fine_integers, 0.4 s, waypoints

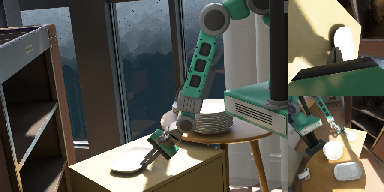R 402 412 574, 52 48 -71, 52 48 71, 3. Camera -928 927 1234, 89 -36 -26, -40 -91 -10
40150,41192,57440,10571,24317,10060,319

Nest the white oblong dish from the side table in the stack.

41768,40599,62909,11279,23839,9905,0
